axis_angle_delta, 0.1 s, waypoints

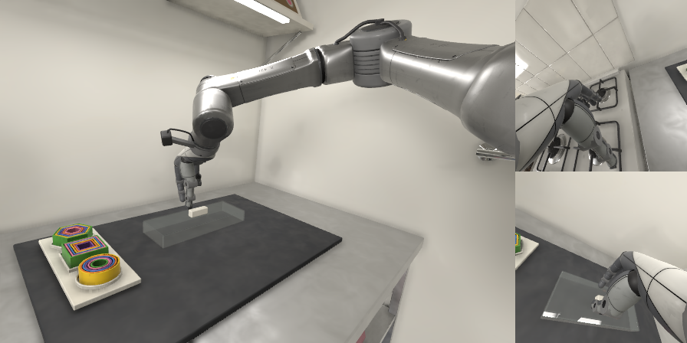R 620 -526 94, 0 -1 -100, 75 -66 0, 15, tips 15 29 134, 16 73 135, 7 47 81, -11 43 71. L 674 0 255, 0 0 -100, -100 0 0, 104, tips 9 10 133, 25 -112 135, 7 -113 135, -11 -113 131. Base. Camera 291 8 320, 27 -93 -23, -95 -30 9

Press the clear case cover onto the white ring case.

right position: -1.2 -3.1 -0.2; rotation: 0.04 0.02 1.00 11.4; gripper: 1.5; thumb: 0.0 0.0 -0.1; index: -0.1 0.0 0.0; middle: 0.0 0.0 -0.1; ring: 0.0 0.0 0.0
left position: 0.0 0.0 0.0; rotation: -0.41 -0.89 0.19 0.1
base: 0.1 0.0 0.0
